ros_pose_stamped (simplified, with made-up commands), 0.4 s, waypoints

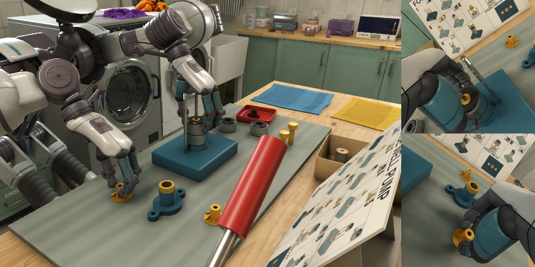R 601 -380 949, 4 0 -100, 97 -24 4, 22, tips 22 37 153, 34 80 155, 9 79 155. L 700 -155 1026, 0 0 -100, -97 25 0, 50, tips 22 -23 153, 33 -94 155, 9 -93 155. Camera 989 -890 1374, -32 84 -44, 93 36 1
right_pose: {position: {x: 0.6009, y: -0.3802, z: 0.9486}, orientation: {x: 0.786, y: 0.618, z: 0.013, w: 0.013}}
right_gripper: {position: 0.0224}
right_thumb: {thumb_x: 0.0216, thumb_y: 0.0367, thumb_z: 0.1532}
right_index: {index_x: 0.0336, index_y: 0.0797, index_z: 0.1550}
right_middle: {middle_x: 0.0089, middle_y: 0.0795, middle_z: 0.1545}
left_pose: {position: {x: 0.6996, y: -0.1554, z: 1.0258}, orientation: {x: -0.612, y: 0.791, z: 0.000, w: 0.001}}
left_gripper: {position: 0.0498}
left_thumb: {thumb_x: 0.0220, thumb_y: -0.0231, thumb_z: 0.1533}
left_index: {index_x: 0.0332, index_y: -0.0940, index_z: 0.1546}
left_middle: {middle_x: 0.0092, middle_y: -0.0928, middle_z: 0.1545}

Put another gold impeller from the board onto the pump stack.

right_pose: {position: {x: 0.6013, y: -0.3807, z: 0.9478}, orientation: {x: 0.786, y: 0.618, z: 0.013, w: 0.013}}
right_gripper: {position: 0.0158}
right_thumb: {thumb_x: 0.0214, thumb_y: 0.0408, thumb_z: 0.1534}
right_index: {index_x: 0.0337, index_y: 0.0747, index_z: 0.1549}
right_middle: {middle_x: 0.0090, middle_y: 0.0753, middle_z: 0.1546}
left_pose: {position: {x: 0.6996, y: -0.1552, z: 1.0229}, orientation: {x: -0.613, y: 0.790, z: 0.000, w: 0.000}}
left_gripper: {position: 0.0355}
left_thumb: {thumb_x: 0.0220, thumb_y: -0.0292, thumb_z: 0.1523}
left_index: {index_x: 0.0327, index_y: -0.0900, index_z: 0.1541}
left_middle: {middle_x: 0.0092, middle_y: -0.0893, middle_z: 0.1540}
